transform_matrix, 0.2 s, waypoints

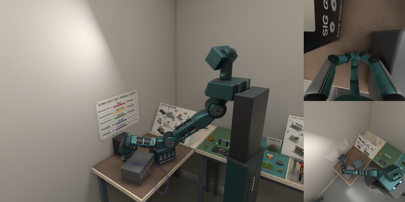R 551 346 33, 11 -11 -99, -98 14 -12, 0, tips 0 -8 152, 6 4 152, -7 4 153. Base. Camera -457 960 867, 72 -62 -31, -66 -75 -4
matrix: -0.151 -0.983 0.106 0.551 -0.984 0.139 -0.113 0.346 0.096 -0.122 -0.988 0.033; gripper: 0.000; thumb: 0.000 -0.008 0.152; index: 0.006 0.004 0.152; middle: -0.007 0.004 0.153
base: 0.000 0.000 0.000

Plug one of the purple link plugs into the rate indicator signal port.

matrix: -0.163 -0.978 0.126 0.535 -0.982 0.150 -0.112 0.343 0.091 -0.142 -0.986 0.032; thumb: 0.000 -0.004 0.150; index: 0.003 0.002 0.150; middle: -0.001 0.000 0.150
